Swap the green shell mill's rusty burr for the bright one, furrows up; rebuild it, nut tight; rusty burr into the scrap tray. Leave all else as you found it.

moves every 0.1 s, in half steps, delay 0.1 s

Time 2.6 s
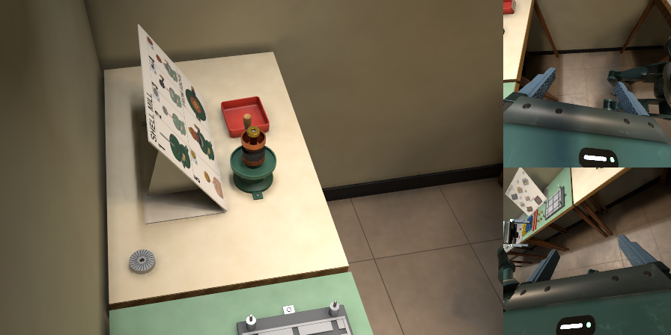C547 R663700507432559457480541589110e749700578 L632711408498562578599513492110e679716320

hold
B502499501
B508498503
B516496506
B524494509
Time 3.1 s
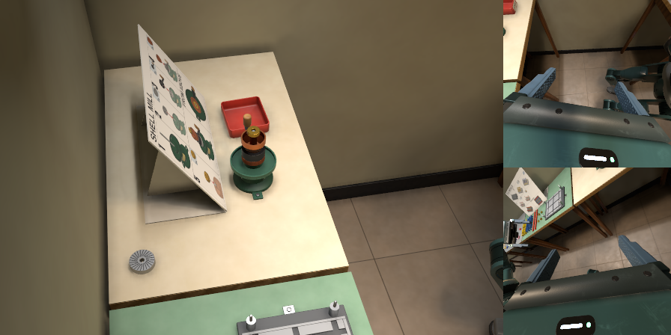C547 R660700508432559456479541589110e745700579 L629711408497562579599513493110e677716321

B532492513
B539490516
B546488518
B552487520
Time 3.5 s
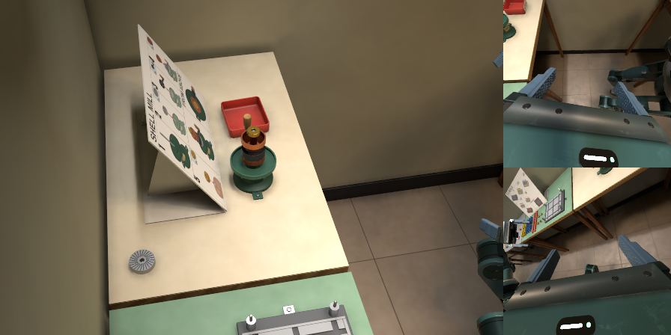C547 R642700512434559453475541588110e725700586 L616711411494562578599513498110e668716325

B558485523
B561485524
B565484525
B568483527
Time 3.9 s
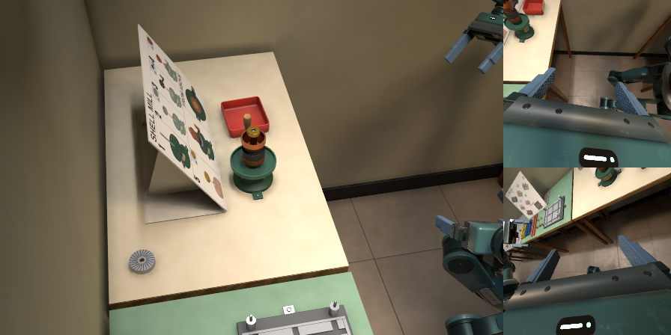C547 R613700516438559449469541586110e690700597 L595711413488562578599513505110e652716332

B569483528
B571483528
B571483527
B570483527
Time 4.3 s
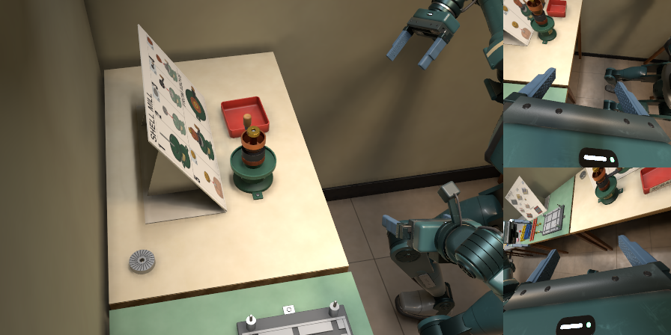C547 R579700519442559444462541583110e650700605 L569711415482562577598513513110e633716338

B568483527
B565484526
B560485524
B555486522
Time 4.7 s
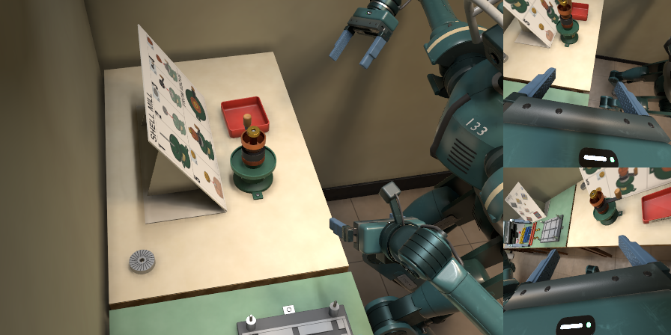C547 R548700518447559440456541580110e611700610 L546711414477562575597512520110e615716343

B550487520
B545488518
B539490515
B532492513
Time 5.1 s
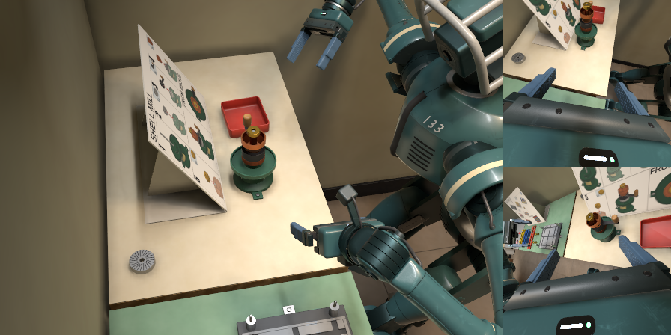C547 R526700517450559437452542577110e584700612 L529711413473562574596512525110e603716345

B524494509
B516496506
B508498503
hold
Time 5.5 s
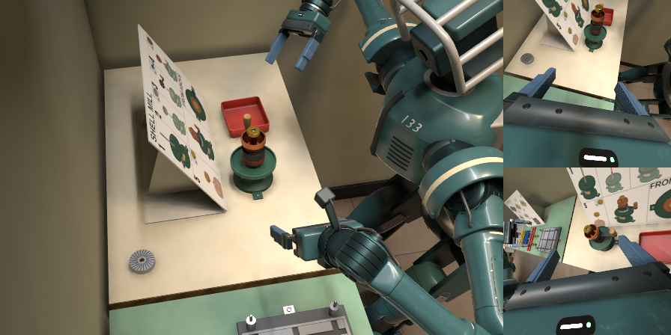C547 R517700516451559436450542576110e574700612 L523711412471562573595512527110e598716345

hold
hold
hold
R488514481505504494460 L477504513498494497468
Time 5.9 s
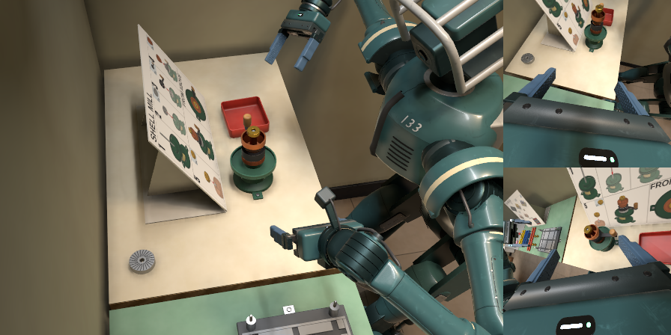C547 R518700516451559436450541576110e574700612 L523711412471562573595513527110e598716345

R476526463512508486460 L455506527494488492500
R460538445518510478460e307540425 L435512540489480486500
R457540438522514476460e327514404 L436514548485474484500
R462540438523516474460e365488402 L453510547485470484500
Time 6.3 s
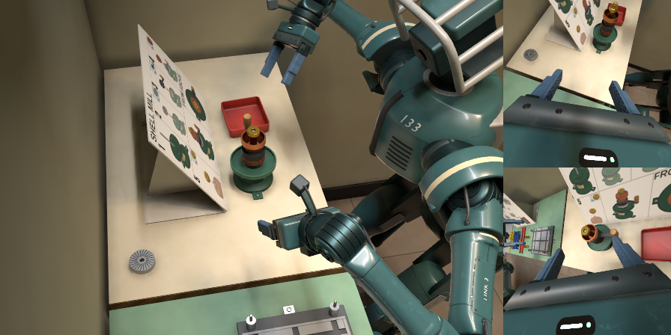C547 R511707506456573447461538584081e540707598 L512714419468570564592507539079e579720350

R466538443525516473500 L470510543485468484500
R470534452525514473500 L491508540485470484500
R475532458525514470500 L510510535485470484500
R480526468524514472500e454472427 L526508530485470484500
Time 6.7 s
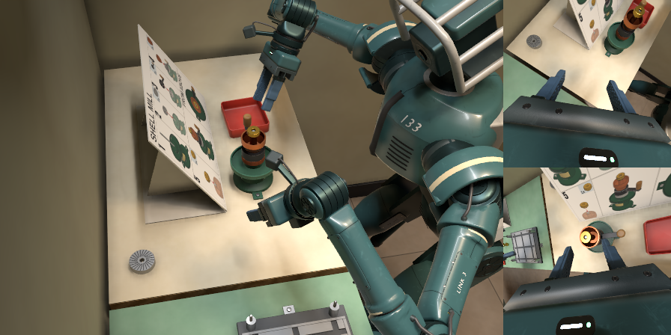C547 R504714495468588466478528593050e521703579 L509716428464580548581502558078e566717355

R485522471525514473500e467456442 L538506529486470483500
R488518479525514473500e479444450 L541506527485470481500
R492512483525514473500e484444454 L541506524486472483500
R496510488523514474500e490448457 L533504520487478487500
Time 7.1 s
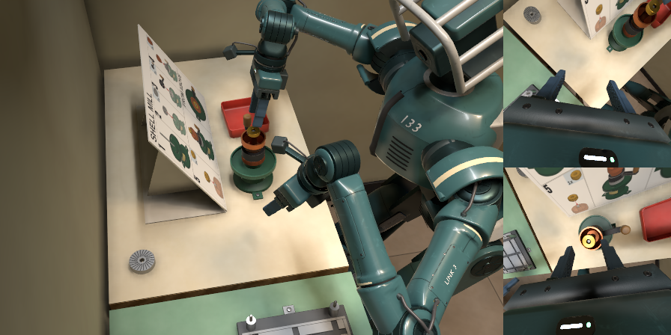C547 R501718490485598486492513599050e515693567 L517717433466589531567500574078e559711359

R498508491522514476500e492456461 L524502514491486492500e481472512
R499506496517512479500e494470466 L512502509496492495500
R499504496512508486500
R500502497507504492500e499488488
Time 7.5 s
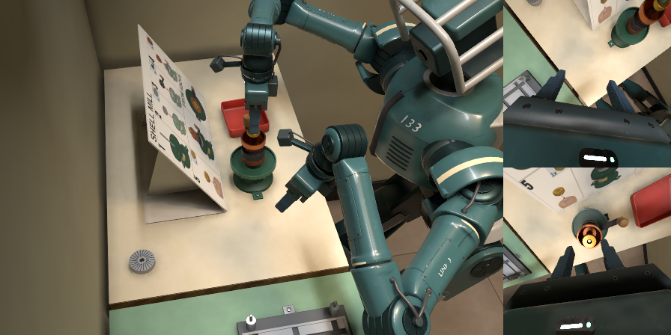C547 R501720489499600499502501600050e514686560 L520717435468591525561500579078e556708361

hold
hold
hold
R498514504e505498509
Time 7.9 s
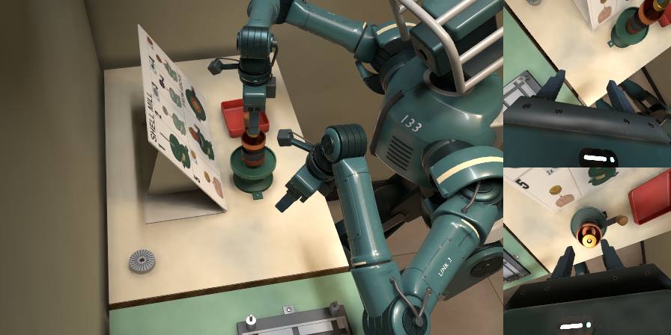C547 R501720489500600500502500600050e514685560 L520717435468591525562500579078e556707361

R498528507e508494517
R498532507e506500518
R500530503
R501526502
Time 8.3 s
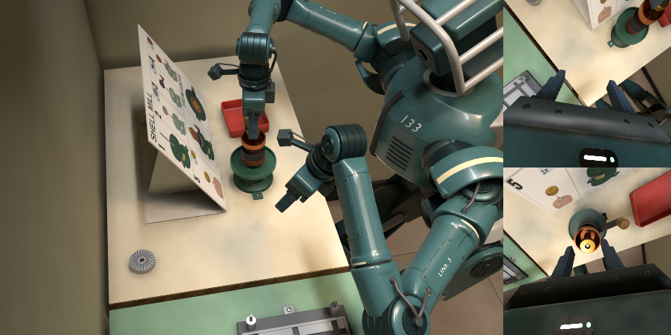C547 R501726490500600500502500600050e515685562 L520717435468591525562500579078e556708361

R500518500
hold
R500502500
R500500500498500501464
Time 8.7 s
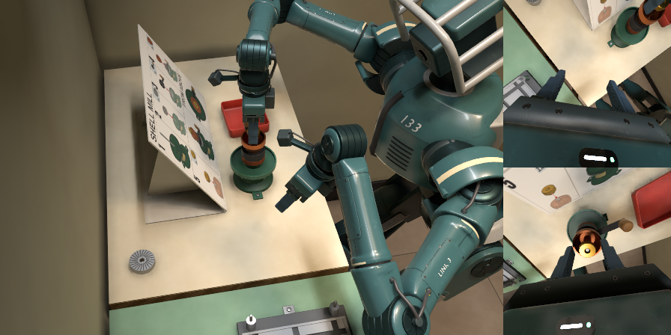C547 R501728490500600500502500600050e515686562 L520717435468591525562500579078e556708361

hold
hold
hold
hold
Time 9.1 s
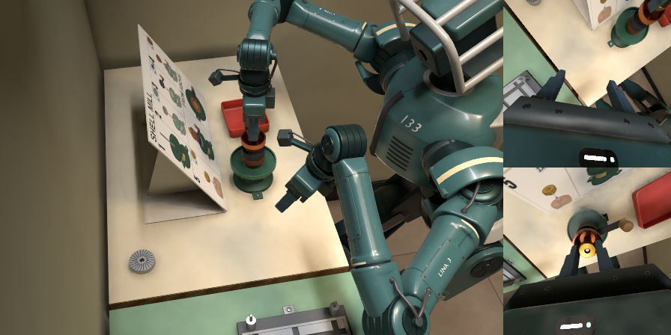C547 R501728490500600500502500600028e515687563 L520717435468591525562500579078e556708361

hold
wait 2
R500500500500476500500
R500500500500454500500
R500500500502442499500
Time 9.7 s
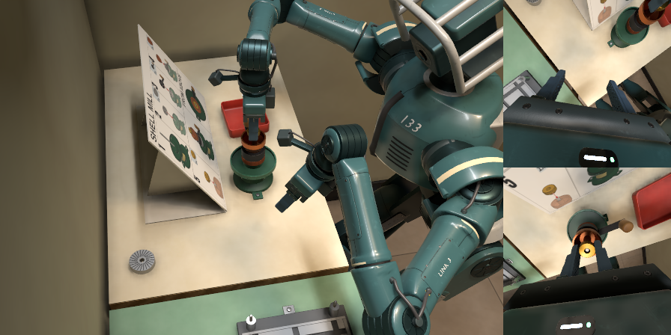C547 R501728490500600500492500600028e515687563 L520717435468591525562500579078e556708361

R500500500502438499500
R500500500500420500500
R500500500500402500500
R500500500501394502500e501496502
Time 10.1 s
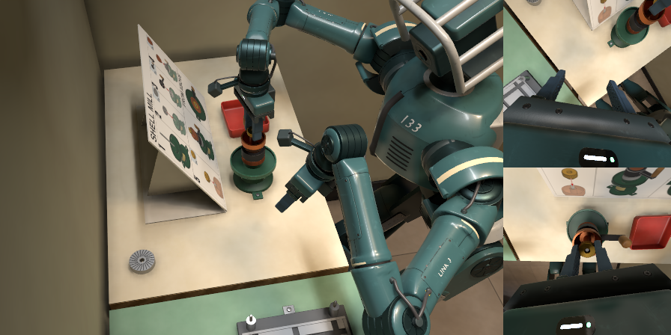C547 R501728490500600500443500582028e514690562 L520717435468591525562500579078e556708361

R498500501501394502500e504486502
R498500501501392502500
R498500501501390502500
R498500501501390502500e499502498 L500500500
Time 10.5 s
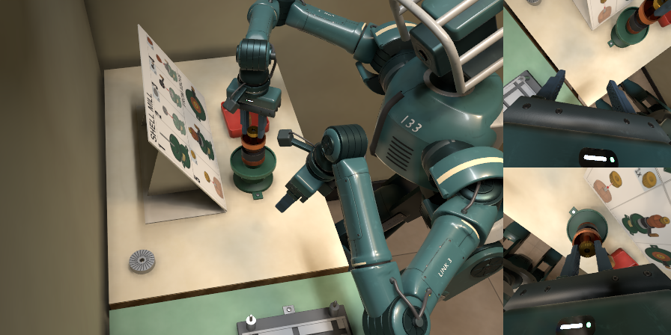C547 R501728490501600500402501518028e514690562 L520717435468591525562500579078e556708361

R498500501501392502500e504488505
R498500501500392503500
R498500501500390503500
R498500501500392503500e500504500
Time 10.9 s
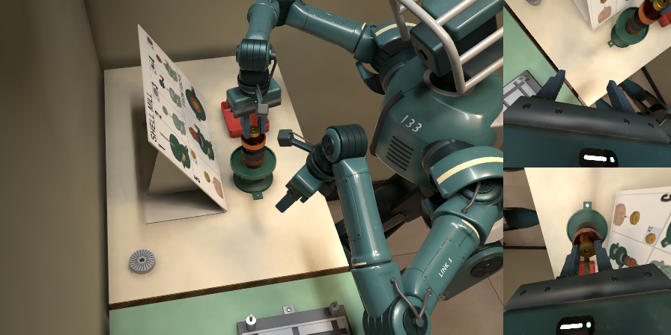C547 R501728490500600500418500443028e514690562 L520717435468591525562500579078e556708361

R498500501500392500500e505484504
R498500501500390500500
R498500501500392503500
R498500501500392503500
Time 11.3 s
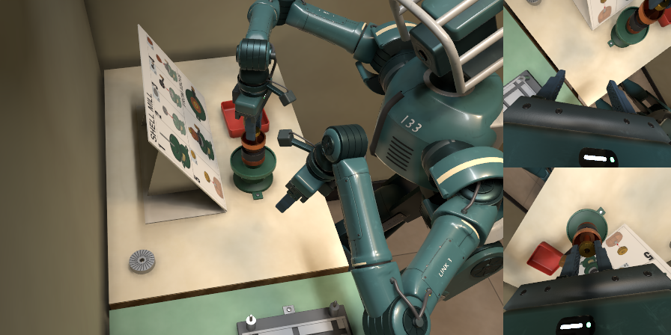C547 R501728490501600500483500401028e514689562 L520717435468591525562500579078e556708361

R497500500500392500500e502492503
R497500500500392500500
R497500500500392503500e501498502
R497500500500392503500
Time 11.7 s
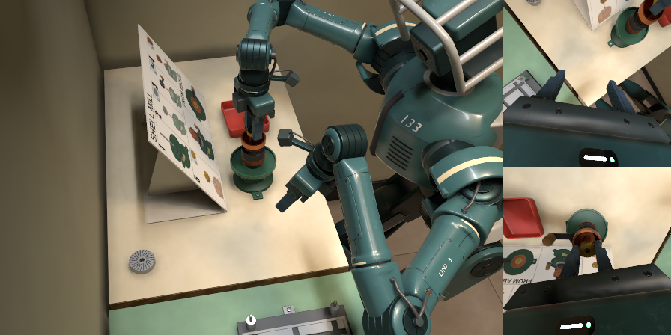C547 R501728490501600500558500418028e514689562 L520717435468591525562500579078e556708361

R497500500501398502500
R497500500501436502500
hold
R497500500498496501500
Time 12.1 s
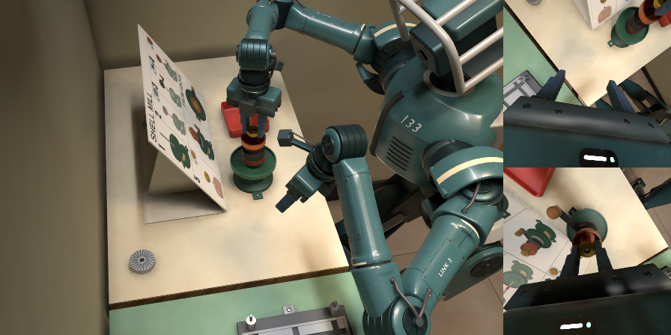C547 R501728490501600500593500464028e514691562 L520717435468591525562500579078e556708361

hold
hold
R497500500500508500510
R497500500500522500500
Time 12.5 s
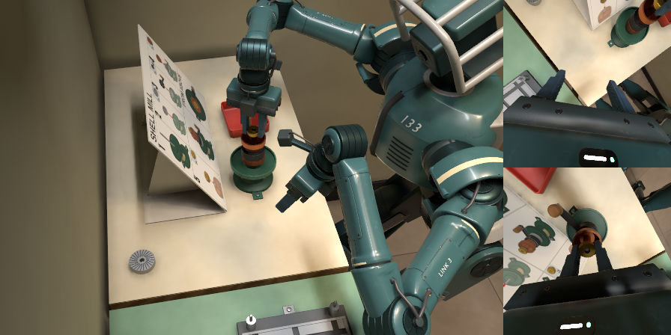C547 R501728490501600500593499464028e514691562 L520717435468591525562500579078e556708361

R500500500500556500500
R502500499500586500500e504484502
R502500499500602500500
R500498500500606500500
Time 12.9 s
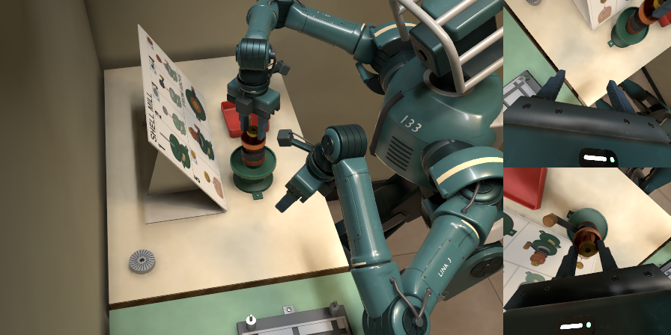C547 R501728490500600500567500426038e514688562 L520717435468591525562500579078e556708361

R500500500500606500500
R500500500500606500500e506482505
R500500500499606498500
R500500500499606498500
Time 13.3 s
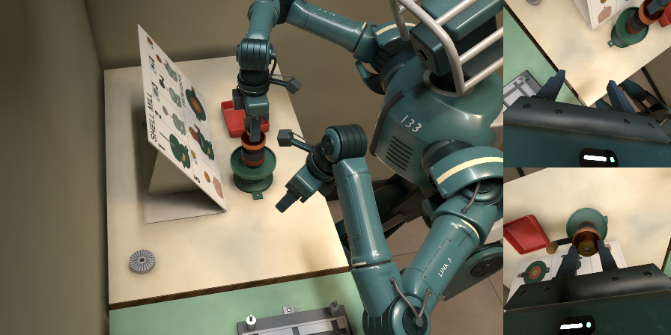C547 R501728490500600500497500400038e515685563 L520717435468591525562500579078e556708361

R500500500500606500500
R500500500500604500500
R500500500500604500500e507480502
R500500500499606498500
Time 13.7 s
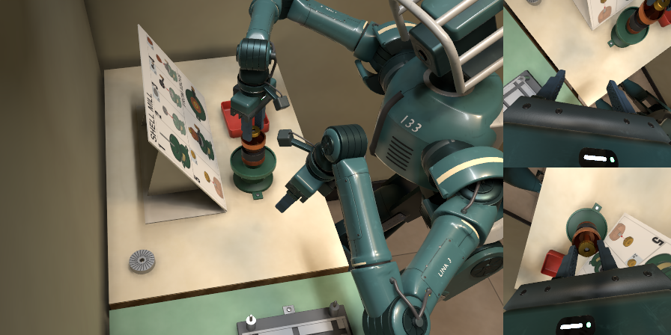C547 R501728490500600500428500431038e516682563 L520717435468591525562500579078e556708361

R500498500500606500500
R500500500500608500500
R500500500500606500500e508480501
R500500500499606498500
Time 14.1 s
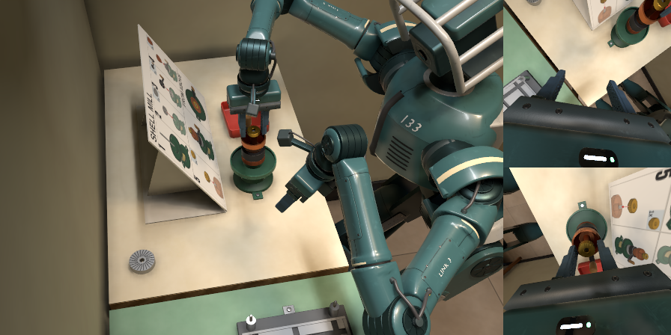C547 R501728490500600500400500501038e518679563 L520717435468591525562500579078e556708361

R500500500500606500500
R500500500500606500500
R500500500500606500500e510476500
R500500500500606500500
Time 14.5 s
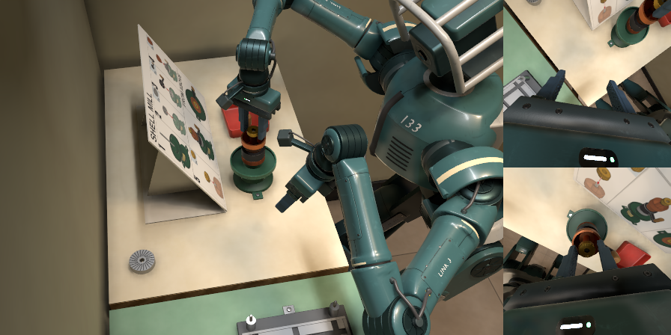C547 R501728490500600500429500571038e519675563 L520717435468591525562500579078e556708361

R502500499500606500500
R502500499500604500500
R500500500500604500500
R500500500500606500500e513474497
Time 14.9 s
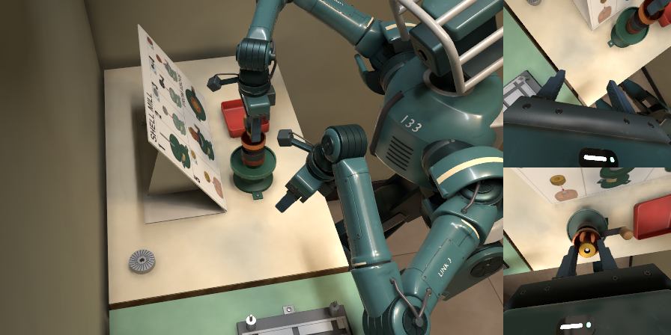C547 R501728490500600500499500600038e521671562 L520717435468591525562500579078e556708361

R500500500499606498500
R500498500499608498500
R500500500500606500500
R500500500500600500477
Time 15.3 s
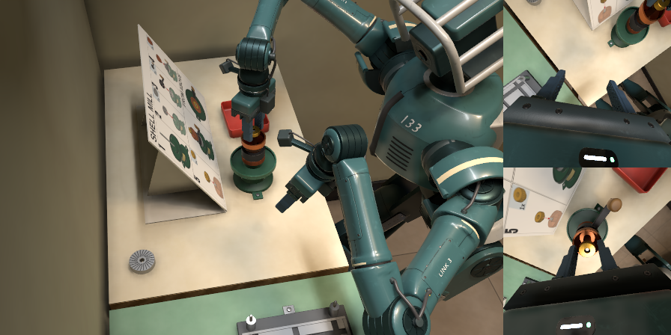C547 R501728490501600500569500572038e524666561 L520717435468591525562500579078e556708361

R500500500500568500500
R500500500500526500500
R499500498500468500500
R500500500500420500500e492514503
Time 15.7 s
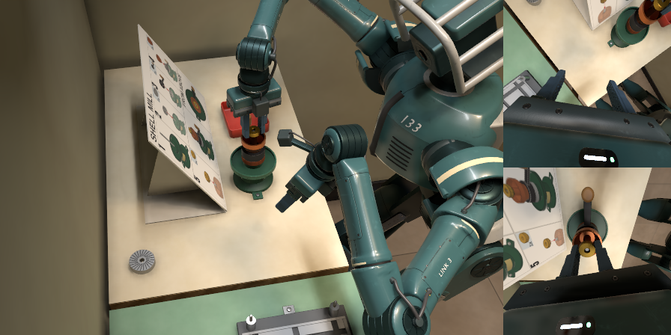C547 R501728490500600500591500542028e524664561 L520717435468591525562500579078e556708361

R500500500500394500500
R500500500501390502500
R500500500500392500500
R500500500500394500500
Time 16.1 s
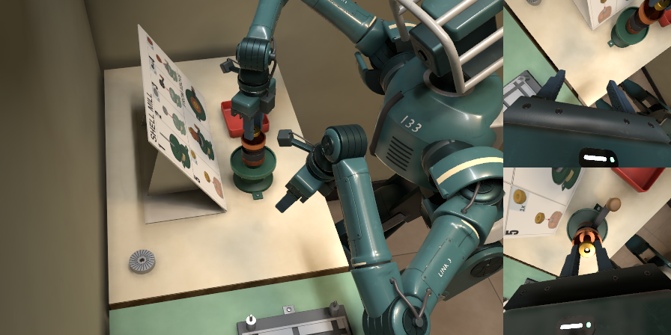C547 R501728490500600500538500593028e522669562 L520717435468591525562500579078e556708361

R500500500500392500500e491518505
R500500500500392500500
R500500500500390500500
R500500500498390501500
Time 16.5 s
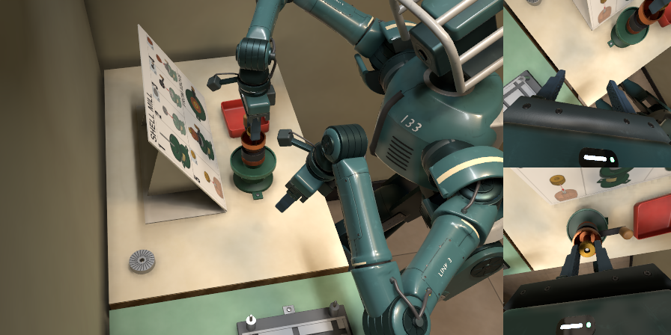C547 R501728490501600500462500592028e520674563 L520717435468591525562500579078e556708361

R500500500500392503500
R500500500501390502500e496514501
R500500500500392500500
R498500501501392502500
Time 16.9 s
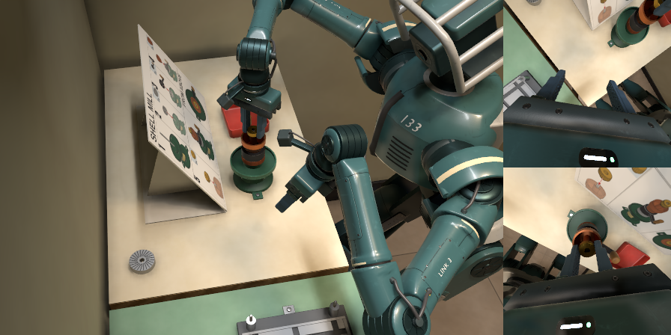C547 R501728490500600500407500537028e518678563 L520718435468591525562500579078e556708361

R498500501501390502500
R498500501501392502500
R498500501501394502500e496512501
R498500501500390503500
